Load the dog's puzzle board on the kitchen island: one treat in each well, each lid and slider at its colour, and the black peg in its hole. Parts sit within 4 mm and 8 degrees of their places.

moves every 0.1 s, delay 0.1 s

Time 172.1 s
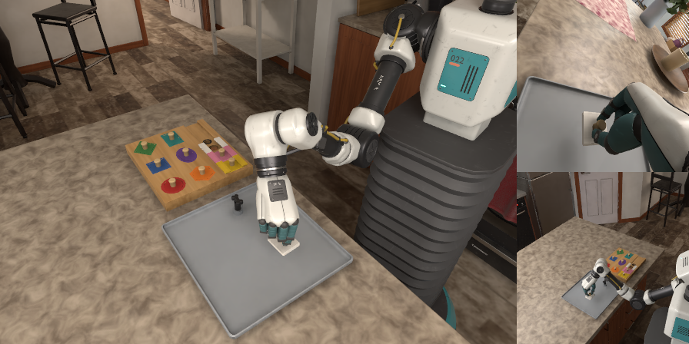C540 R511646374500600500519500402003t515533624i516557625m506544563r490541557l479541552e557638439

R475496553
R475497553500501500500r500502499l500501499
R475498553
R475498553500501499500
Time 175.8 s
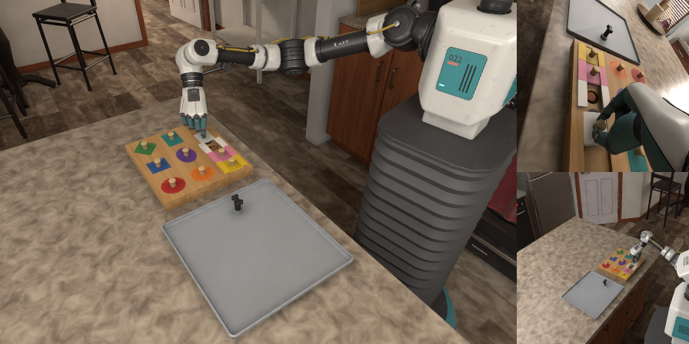C540 R458655478501600499513498401003t515533624i516557625m506545563r490543556l478542551e528614521

R502497500t500501500i500499500
R501496500t500498500i500502500
R501495499t500496500i499504500
R498495497501500501500t500494500i499508500m500500502r500499502l500499501
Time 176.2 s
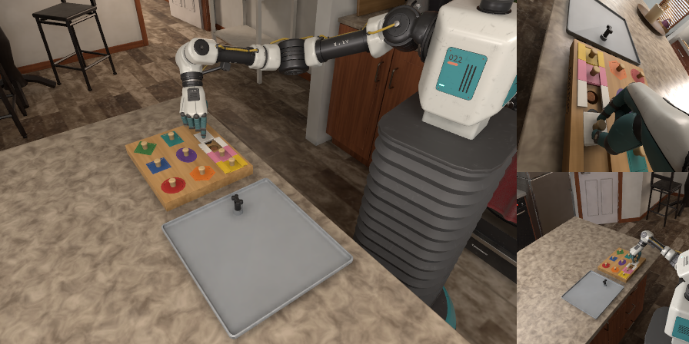C540 R458655478501600499513498401007t515530624i516559625m506545563r490543556l478542551e528614520

R497494494t500494500i499508500m500497504r500497504l501497503
R501495490501500501500t500497500m500500505r500499505l500498504
R508497486t501500500m500498505r500499503l501498506
R515499480m500500507r500501504
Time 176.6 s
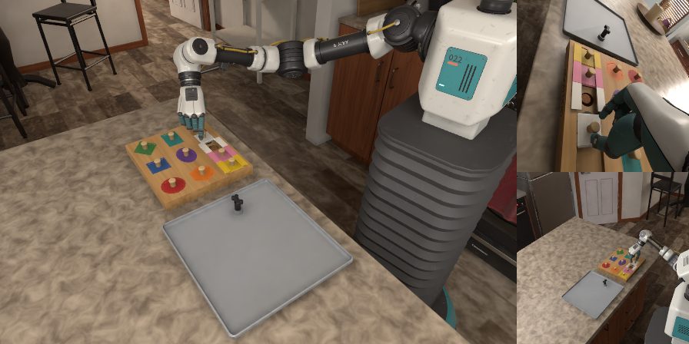C540 R458654474500600500513500401015t515525624i515567625m507544568r490541560l478539555e527615518

R519498476m500500505l501500504
R518498477m500501504r500501503
R514498481r500500502l500500502
R509498487m500500502
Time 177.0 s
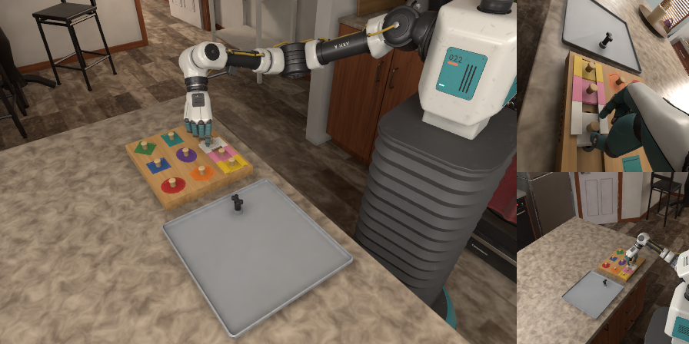C540 R464654465500600500513500401014t515526624i515567625m507543573r490542564l478539559e530617521

R506498492r500499501
Rr500499501
hold
Rr500499501
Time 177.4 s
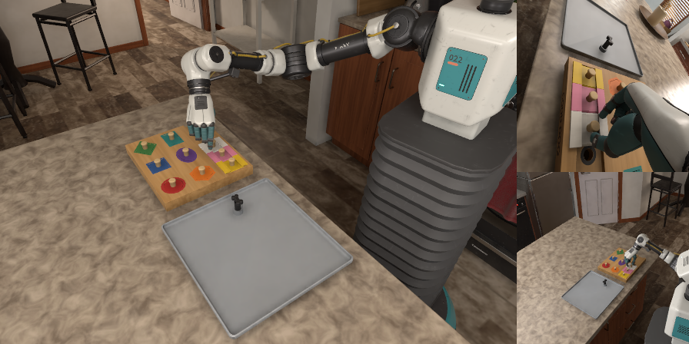C540 R465654464500600500513500401014t515526624i515567625m507543574r490540566l478539560e530618521

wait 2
R501494500t500497500i500502500
R501489501
R501481501t500498500i500502500
R501476500
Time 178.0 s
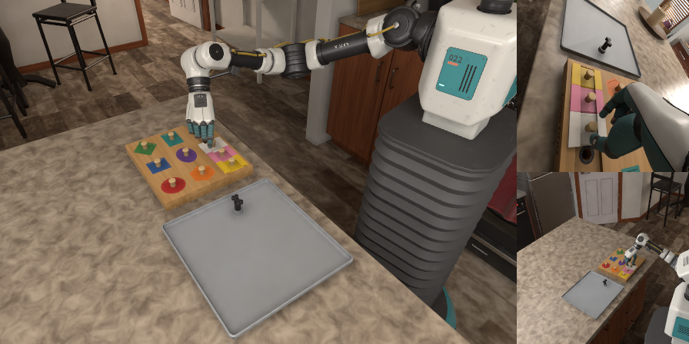C540 R465650464500600500513500401018t515524624i515569625m507543574r490540566l478539560e529616521

R501474500
R502477500
R502484500
hold
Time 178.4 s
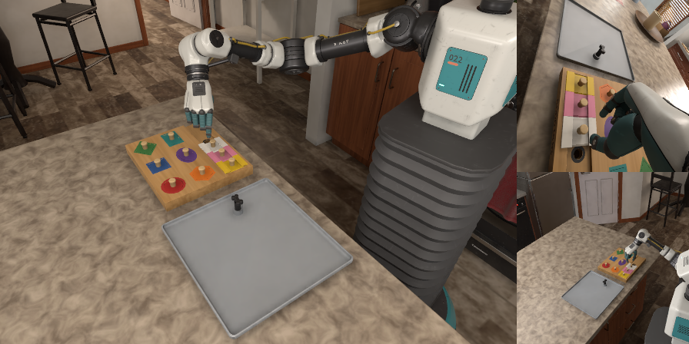C540 R465642464500600500513500401018t515524624i515570625m507543574r490540566l478539560e528613521

hold
hold
B499500495
B496498481
B492497464
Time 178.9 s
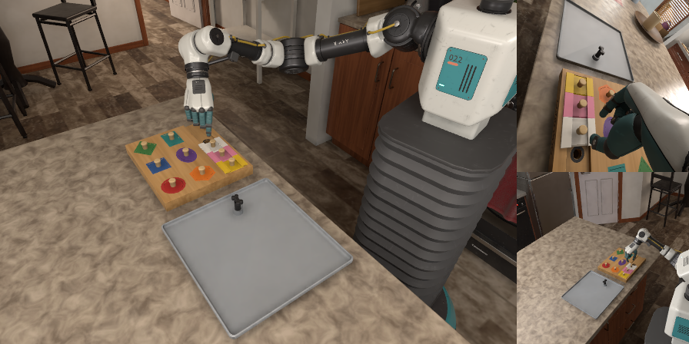C540 R465642466500600500512500401018t515524624i515570625m507543574r490540566l478539560e529613524

B490496454
R503497503 B490497457
B493497471
hold
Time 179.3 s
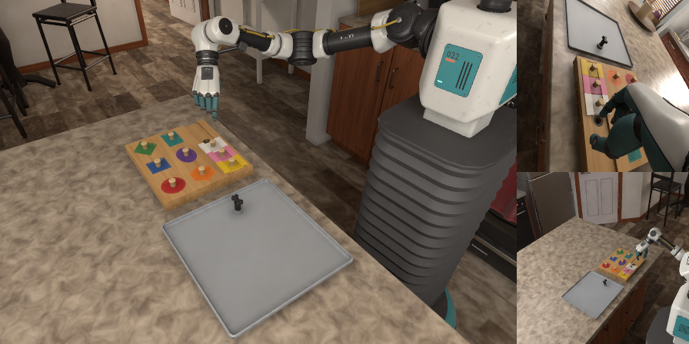C540 R469642490500600499500499400018t515524624i515570625m507543574r490540566l478539560e540613539

hold
hold
hold
hold
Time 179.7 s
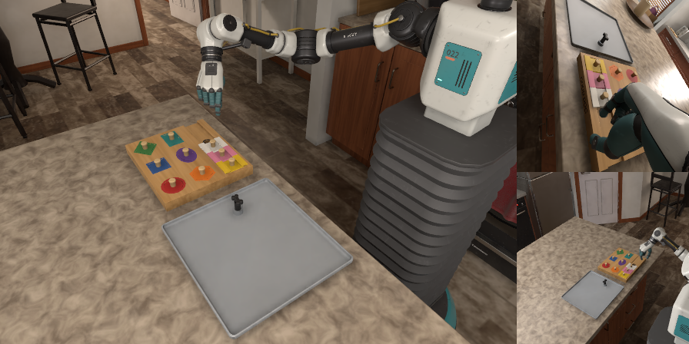C540 R469642490500600500500500400018t515524624i515570625m507543574r490540566l478539560e540613539

hold
hold
hold
hold
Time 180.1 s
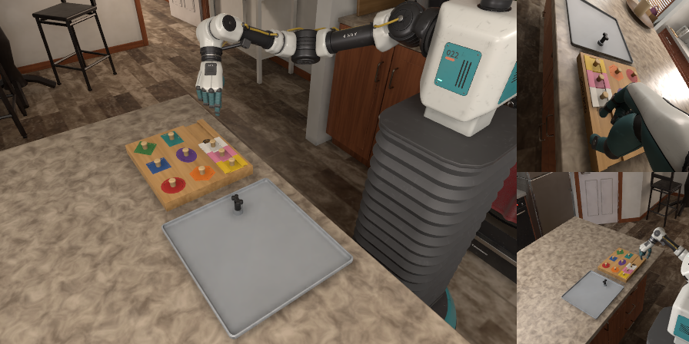C540 R469642491500600500499500400018t515524624i515570625m507543574r490540566l478539560e540613539

R502496494500502500500
R504494488500504500500
R507493477500507500500
R509494468500510500500
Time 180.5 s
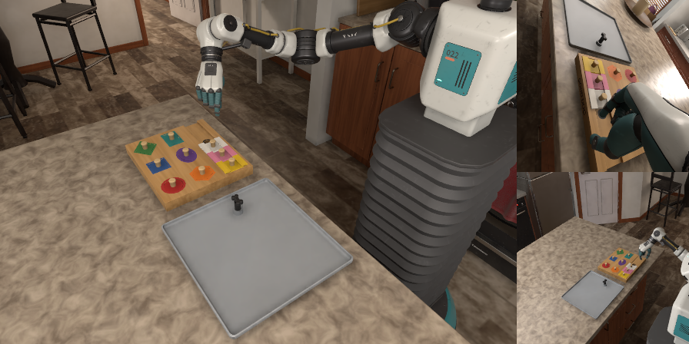C540 R470641488500600500496500400018t515524624i515570625m507543574r490540566l478539560e540614539

R510495457500513500500
R511496450500515500500
R512497445500516501500
R512498444500517501500
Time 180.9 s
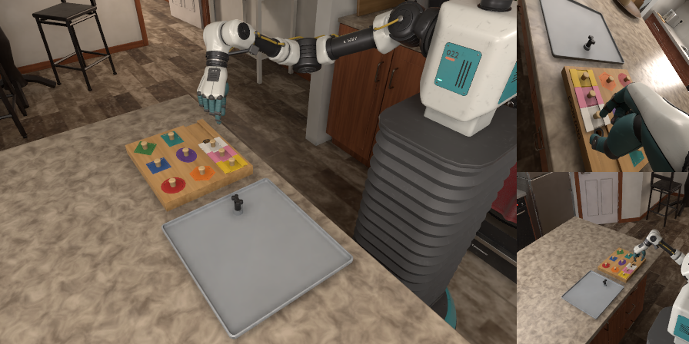C540 R474640471500600500478500402018t515524624i515570625m507543574r490540566l478539560e540624529

R512498445500517500500
R512498445500518500500
R512498446500517500500
R512499446500517501500
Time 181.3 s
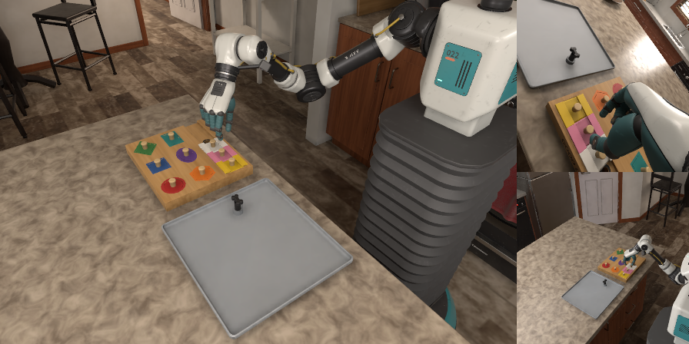C540 R479640447500600499454500411018t515524624i515570625m507543574r490540566l478539560e542638503

R512499446501517501500
R513499446501517500500
R513500446501517500500
R512502447501516501500
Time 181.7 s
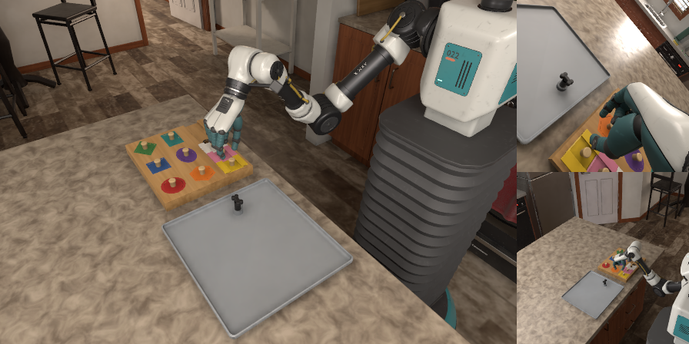C540 R483640429501600500437500423018t515524624i515570625m507543574r490540566l478539560e551642471

R512506449501516501500
R511509454500515501500
R509513464500512501500
R506514475500508501500
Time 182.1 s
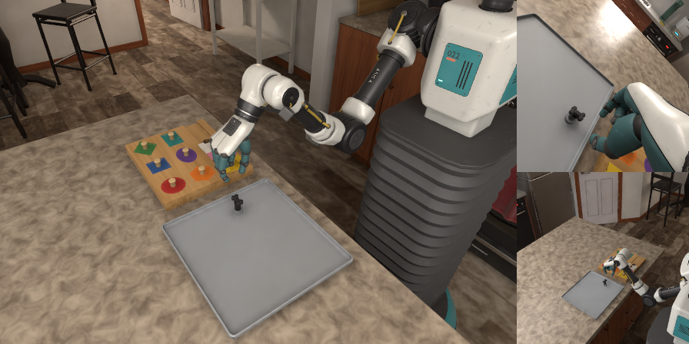C540 R487643409500600500422500438018t515524624i515570625m507543574r490540566l478539560e563640451

R503514487
R502512494500502500500
hold
R502501500
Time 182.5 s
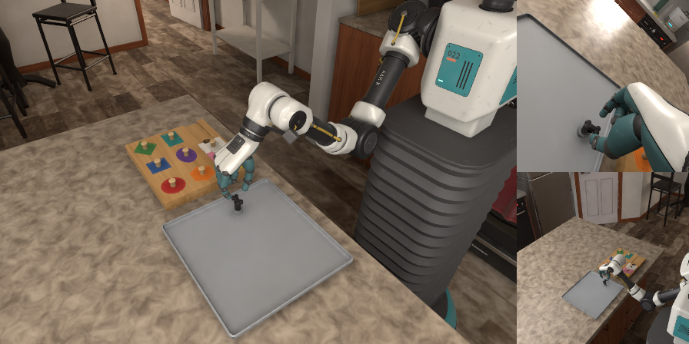C540 R488648404500600500419500442018t515524624i515570625m507543574r490540566l478539560e567641450

hold
hold
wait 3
R501498501
hold
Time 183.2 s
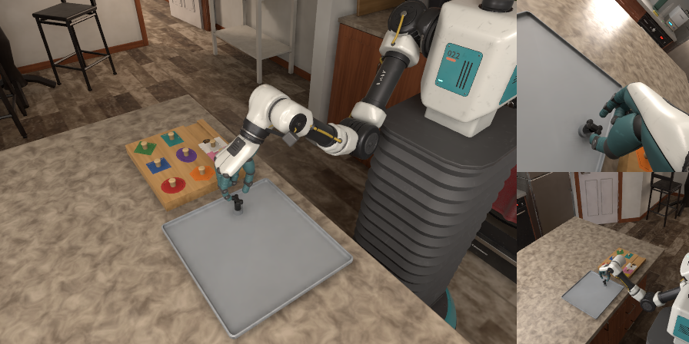C540 R488649404500600500418500442018t515524624i515570625m507543574r490540566l478539560e567641450

hold
hold
R501503499
R500507499500501500500
R500509500
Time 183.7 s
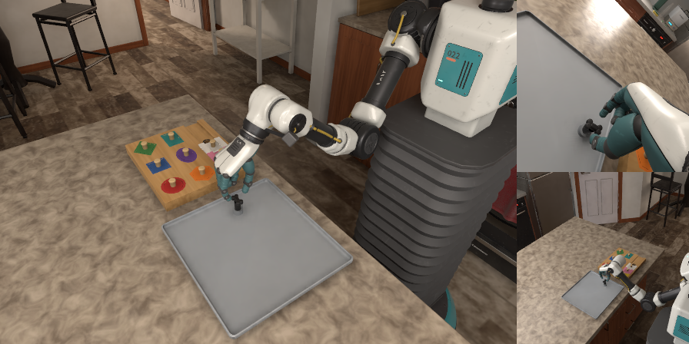C540 R488650404500600500418500442018t515524624i515570625m507543574r490540566l478539560e567642450

R500508500500501501500
R501506500
R502504499
R502501499
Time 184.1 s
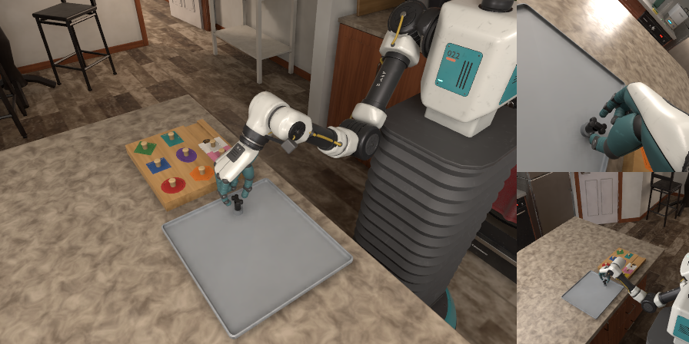C540 R487653404500600500418500443018t515524624i515570625m507543574r490540566l478539560e568643451

hold
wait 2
Rt500505500i500495500
hold
Ri500495500
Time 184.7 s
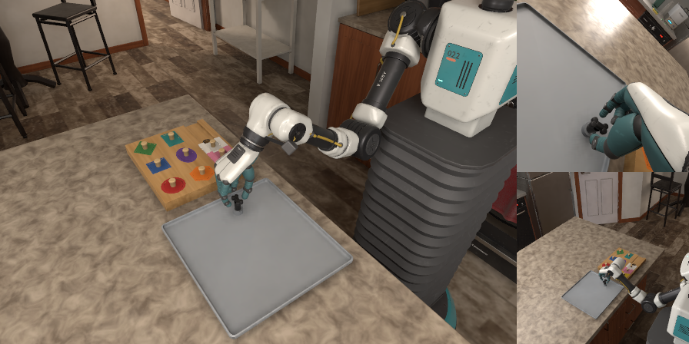C540 R487654404500600500418500443013t515527624i515566625m507543574r490540566l478539560e568643451

Rt500504500i500495500
Ri500495500
Rt500503500i501495500
Rt500504500i501495500
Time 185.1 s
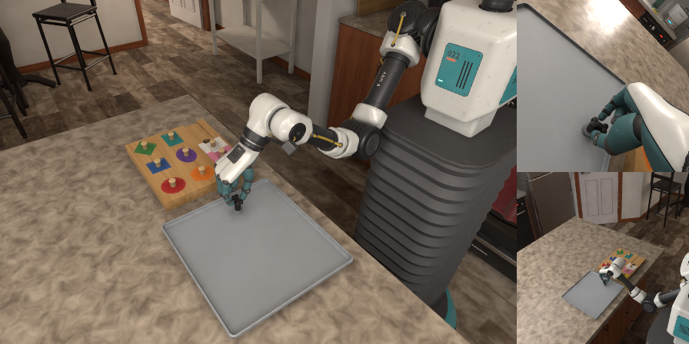C540 R487654404500600500418500443007t515531624i515561626m507543574r490540566l478539560e568643451

Ri501495500
Rt499504500i500495500
Rt500501499i500498499
Rt501505499i501494498m500500499r500500499l501500499
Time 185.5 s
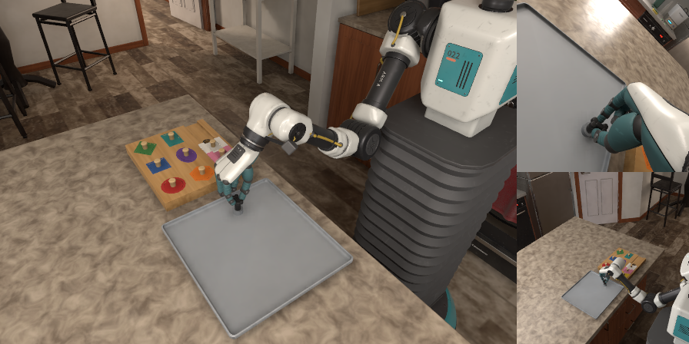C540 R487654404499600500418499443002t515533625i516557626m507543574r490540566l478539560e568643451

Rt501507498i501494497m500500497r500500497l501500497
R501497500i501494498
R501493500t501507498i501494498m500500497r500500497
R501486500t501508498i501493498m500500497r500500497l500500498
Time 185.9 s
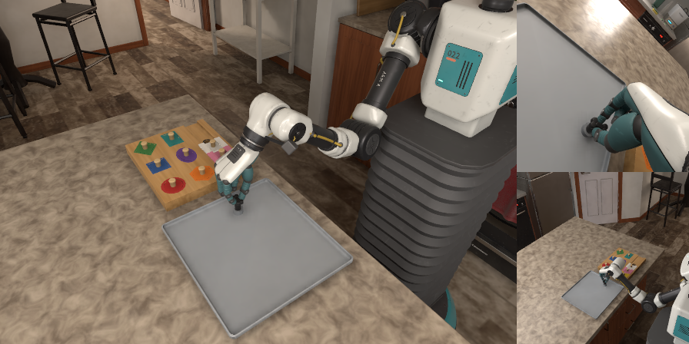C540 R487653404500600500418500443000t515534624i516556625m507543571r490540563l479539557e568643451

R502479500t500509497i501492497m500500497l500500498
R502473500t501510497i502491497m500500497r500500497l501501498
R502470500t501511497i502490497m500500497r500500497l501501498
R501474500
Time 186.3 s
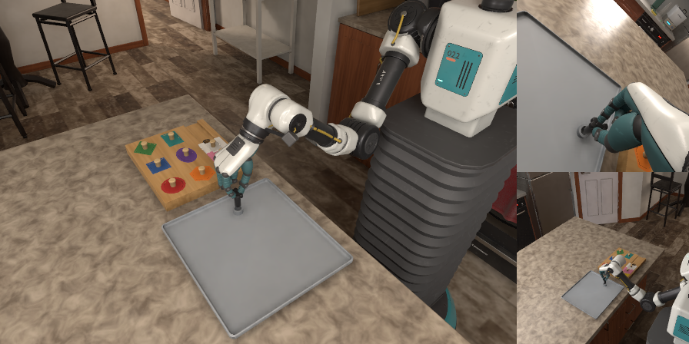C540 R487644404499600500418499443000t515535624i517556625m507544568r490540560l479540554e566639448

R501480499m500500497r500501498l500500498
R501489499
R502494500i501489496m500500497r500501498l500501498
hold
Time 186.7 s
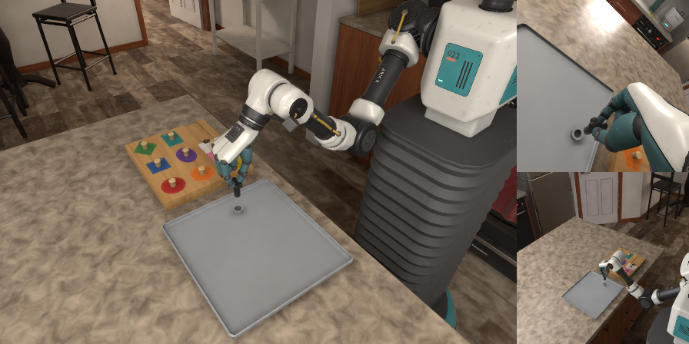C540 R487639404499600500418499443000t515535624i517556625m507544565r490541558l479540553e564637447

R502498500
Ri502490496m500501499r499501499l500501499
hold
hold
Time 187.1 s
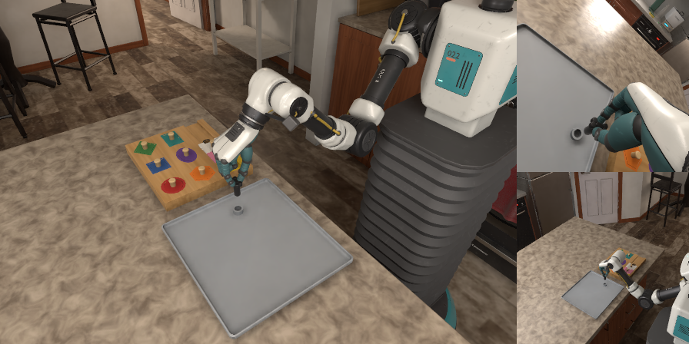C540 R487639404499600500418500443000t515535624i516555625m507544563r490541556l478541551e564637447

R499496505r500502499
R497493511
R493492522500501500500
R490493530
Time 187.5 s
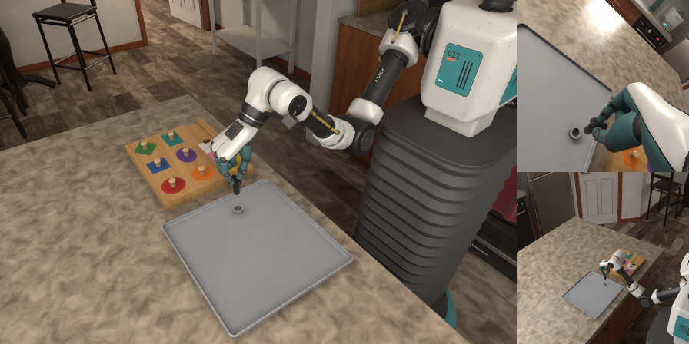C540 R486638408500600500418500443000t515535624i517555625m507545563r490543556l478542551e561637449

R486495541
R484496548500500501500
R483497551500501501500
R482497552
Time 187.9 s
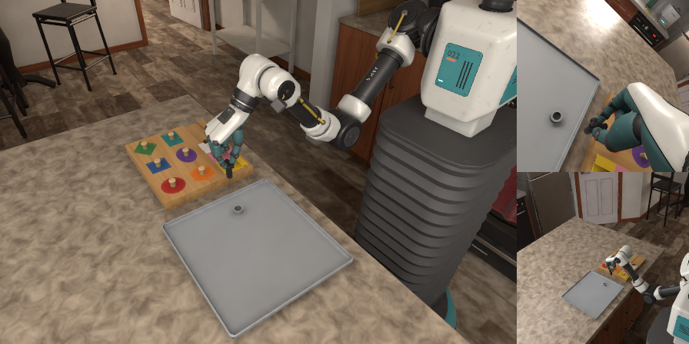C540 R480637423499600500417499444000t515535624i517555625m507545563r490543555l478542551e553641465

R482497551
R482498552500500501500t502511497
R483499551500501501500
R483499551
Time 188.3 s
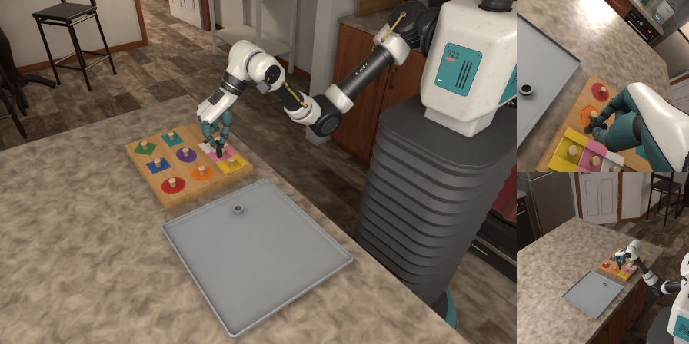C540 R472637444498600500417498444000t515535624i517555625m507545563r490543555l478542551e545641488

R482501551500501501500
R483503550
R485508546
R487511540
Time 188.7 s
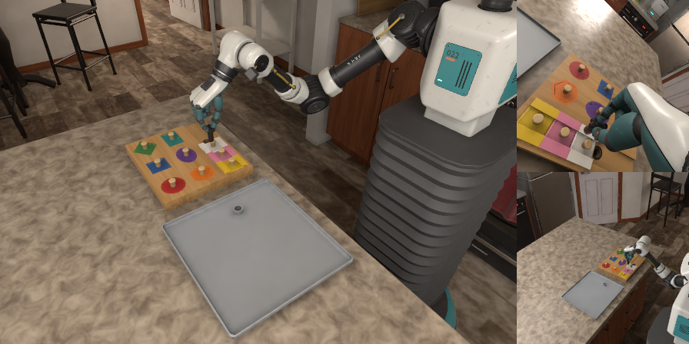C540 R465638463497600500416498445000t515535624i517556625m507545563r490543555l478542551e542635514

R491515527
R495515516
R499512506500501501500
R500507501
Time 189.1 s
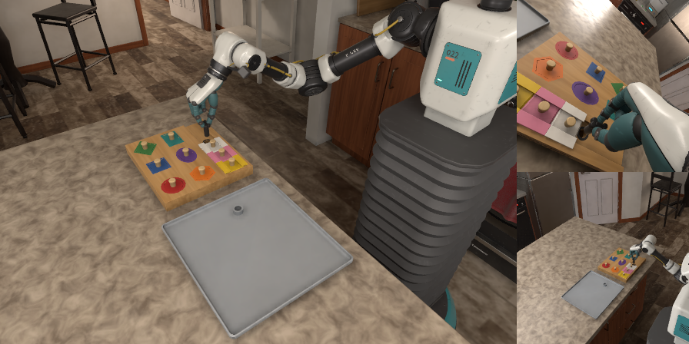C540 R461644474497600500416498445000t515535624i517556625m507545563r490543555l478542551e544633524

R501503499
hold
hold
hold
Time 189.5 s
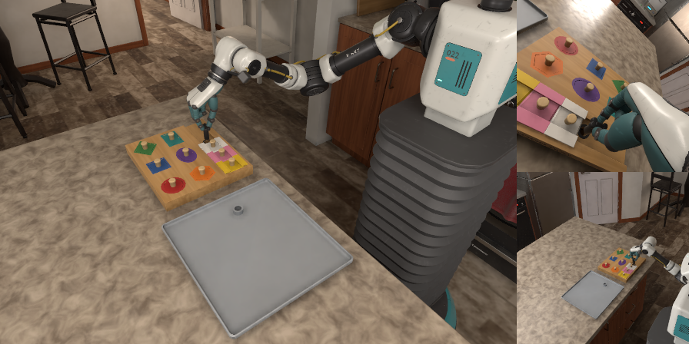C540 R461646474497600500416497446000t515535624i517556625m507545563r490543555l478542551e544633524

R501501500
R501504499499501500500t503511496
R501506499
R502505499
R502503500
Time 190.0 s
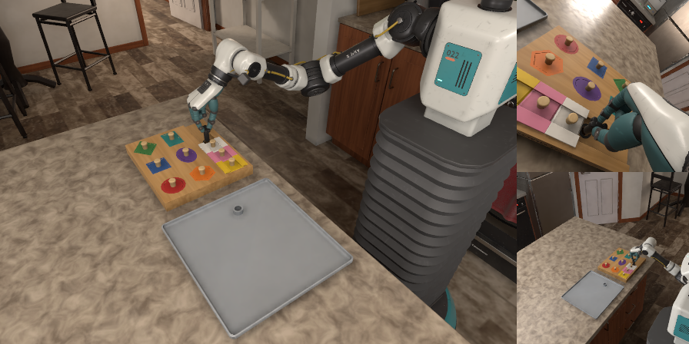C540 R461649474497600499415497447000t517536624i517556625m507545563r490543555l478542551e545634524

R502503500
R501501500
hold
hold
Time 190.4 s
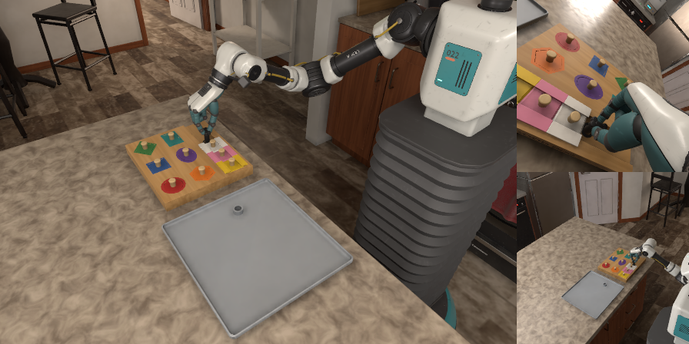C540 R461650474497600499415497447000t517536624i517556625m507545563r490543555l478542551e546634525

R501500500500497501500
R501503500500494501500
R501504500500494500500
R502504499
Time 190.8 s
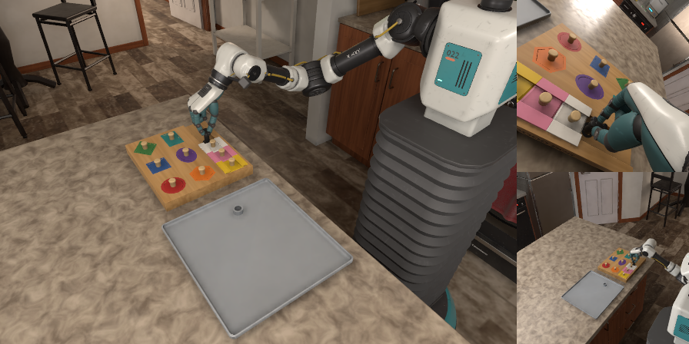C540 R461651474496600499418496443000t517536624i517556625m507545563r490543555l478542551e546634526

hold
R502500499
hold
R501498500
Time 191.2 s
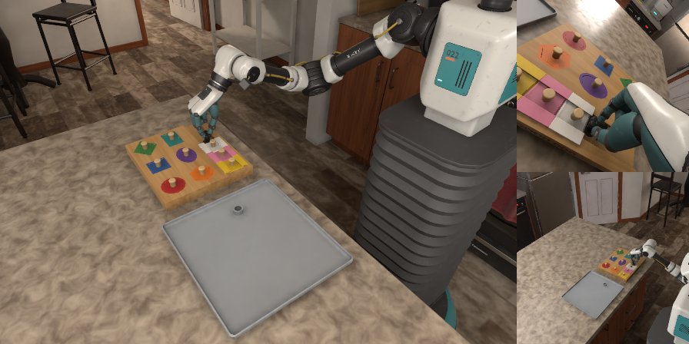C540 R461652474497600499419497442000t517536624i517556625m507545563r490543555l478542551e546634526

hold
Rt500505498i500495498
R501496499t499500500i500499500
Rt500498500i500502500
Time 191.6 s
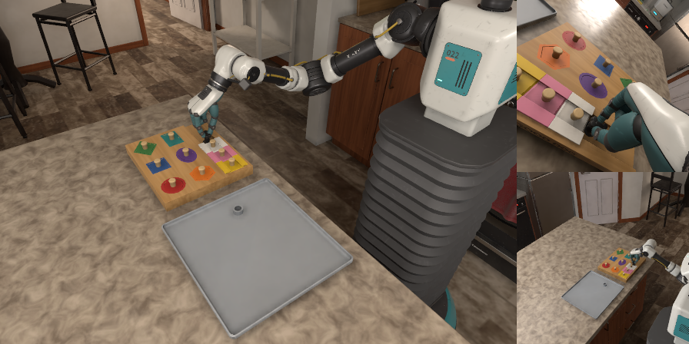C540 R461652474497600499419497442000t516535624i516556625m507545563r490543555l478542551e546634526

R501496499t500496500i500504500
Rt500490500i499512500m500500502r500499502l500499501
R502497500t500480500i499523500m500497504r500496504l500498505
R502495500t499484500i499519500m500499507r500499505l500499504
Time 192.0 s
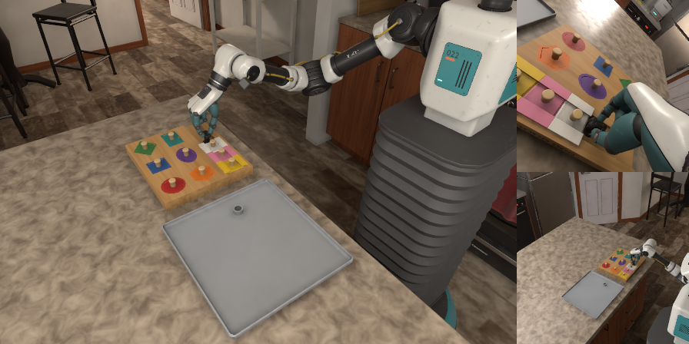C540 R461652474497600499419496442011t516528624i516564625m507545564r490543556l478541551e546634526

R502490500r500499503l501498504
R501481500m499501506r500501505l501499504
R501472500m499500505l501499504
R501463500
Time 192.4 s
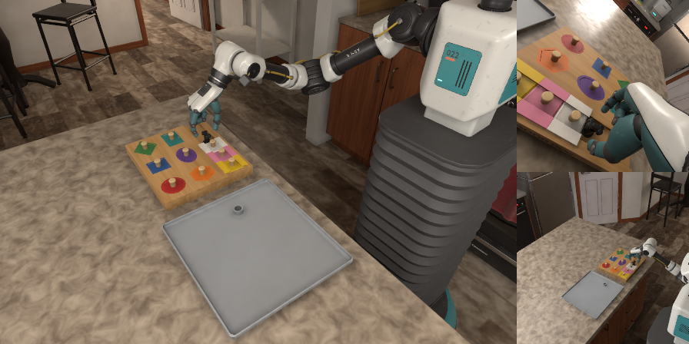C540 R461647474497600499419496442032t515515624i515580625m506543571r490541562l479539557e544632526

R502455499r500500502
R502451501l500500501
R502448503r500499501
R503453506r500499501
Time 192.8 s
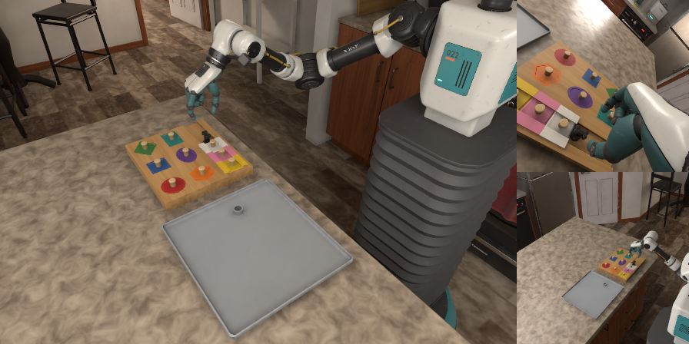C540 R461631474496600499419496442032t515514624i515580625m506543574r490541565l479539559e538625525

R505461510
R506474514
R507488517
R506498514
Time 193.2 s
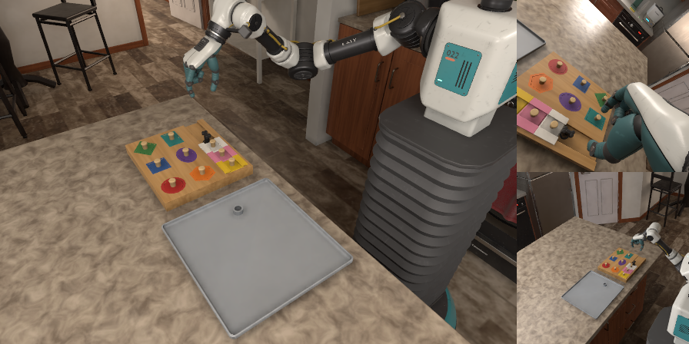C540 R462618478496600499419496442032t515514624i515580625m506543574r490540566l479539560e537617531

hold
R502499501
hold
hold
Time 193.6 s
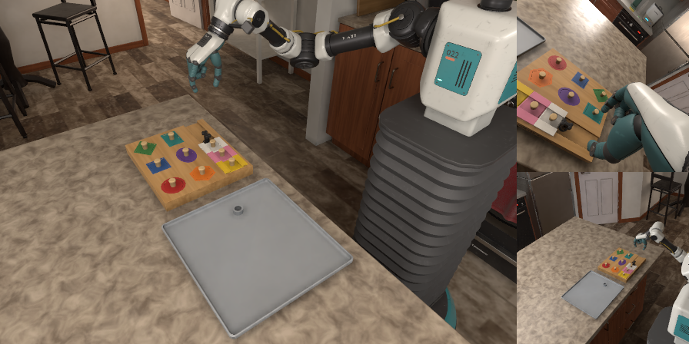C540 R463618482497600499419496442032t515514624i515580625m506543574r490540566l479539560e538615536

hold
hold
hold
hold
